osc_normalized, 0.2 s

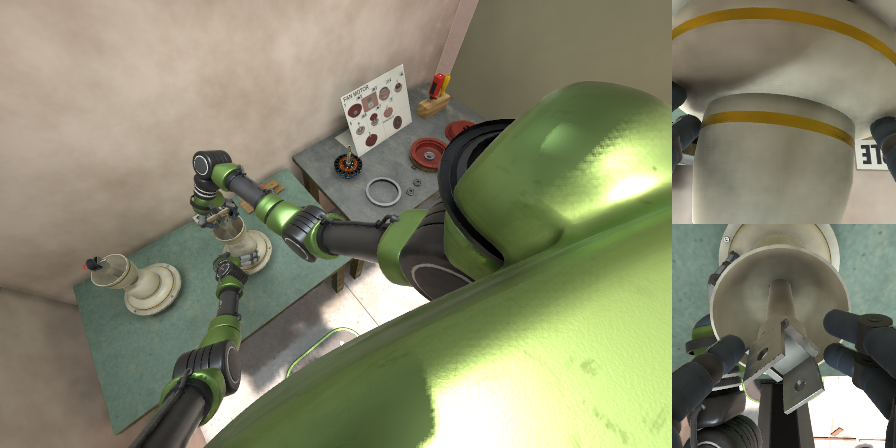R 656 -2 315, -1 -2 -100, 7 -100 2, 48, tips 0 -33 145, 12 32 146, -12 32 147. L 634 23 91, 46 -45 -77, 65 76 -6, 110, tips 0 64 146, 12 -66 146, -12 -60 148. Base. Camera 85 -40 1064, 38 -30 -87, -61 -79 0

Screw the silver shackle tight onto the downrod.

[-0.001, 0.001, 0.003, 0.000, 0.003, 0.516, 0.41, 0.000, 0.047, 0.000, 0.000, -0.051, 0.000, 0.000, -0.054, 0.000, 0.000, 0.000, 0.000, 0.000, 0.000, 0.000, -0.50, 0.000, 0.000, 0.000, 0.000, 0.000, 0.000, 0.000, 0.000, 0.000, 0.000, 0.000, 0.000]
